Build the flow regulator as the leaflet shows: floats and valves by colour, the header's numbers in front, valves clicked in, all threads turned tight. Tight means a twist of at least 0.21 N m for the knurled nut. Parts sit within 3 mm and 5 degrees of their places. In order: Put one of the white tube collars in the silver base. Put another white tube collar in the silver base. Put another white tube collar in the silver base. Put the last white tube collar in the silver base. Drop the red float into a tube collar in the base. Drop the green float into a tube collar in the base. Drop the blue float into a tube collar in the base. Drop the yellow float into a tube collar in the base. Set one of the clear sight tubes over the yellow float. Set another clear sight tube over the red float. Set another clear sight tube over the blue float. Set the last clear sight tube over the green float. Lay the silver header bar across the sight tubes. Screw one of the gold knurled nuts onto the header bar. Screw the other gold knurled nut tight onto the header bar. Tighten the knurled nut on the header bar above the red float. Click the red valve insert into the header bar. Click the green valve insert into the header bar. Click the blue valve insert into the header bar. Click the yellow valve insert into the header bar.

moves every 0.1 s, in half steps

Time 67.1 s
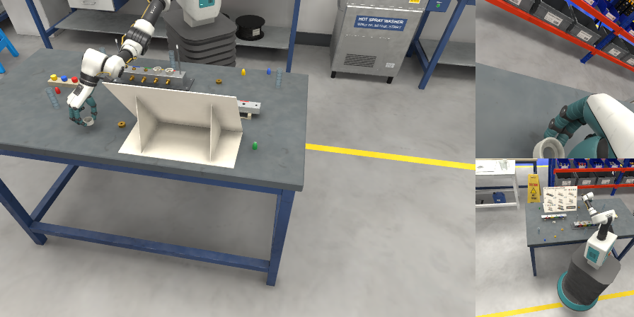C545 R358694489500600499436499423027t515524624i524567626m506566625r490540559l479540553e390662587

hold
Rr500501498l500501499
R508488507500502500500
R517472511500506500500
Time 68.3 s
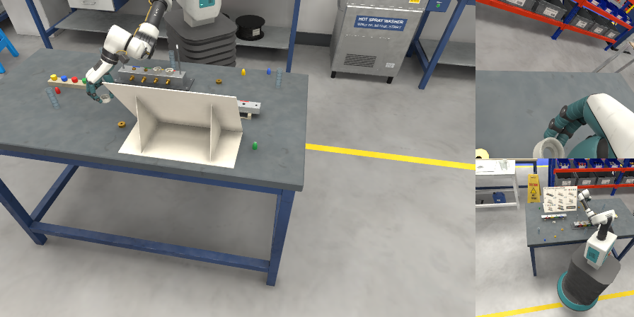C545 R375677502500600498416499446027t515524624i524567625m506566625r490543556l478542551e396667588

hold
hold
hold
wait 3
R502494501
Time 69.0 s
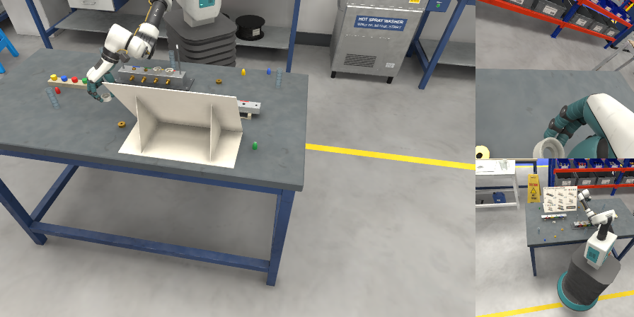C545 R376676503500600499416499446027t515524624i524567625m506566625r490543556l478542551e396667588

hold
hold
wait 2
R500498504
hold
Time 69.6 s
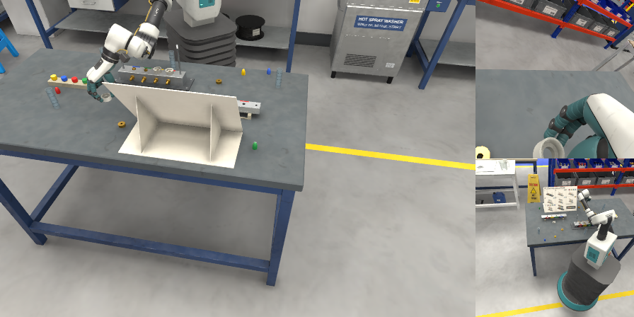C545 R376676502500600499416499446027t515524624i524567625m506566625r490543556l478542551e396667588

Re501492503
Re502484505
Re502480508
Re501478510
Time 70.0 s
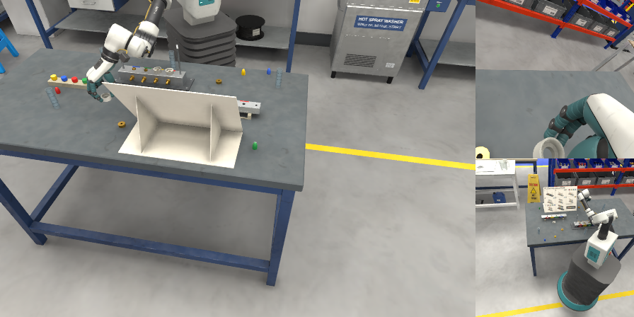C545 R376676502500600499416499446027t515524624i524567625m506566625r490543556l478542551e396665589

R503500504e503476511
R501498503e503472511
Re502472513
Re502468513
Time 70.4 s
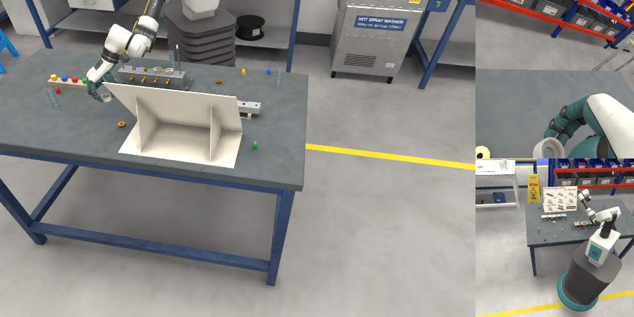C545 R376676502500600499416499446027t515524624i524567625m506566625r490543556l478542551e396660591

Re502466513
Re506466515
Re505464512
Re505462512
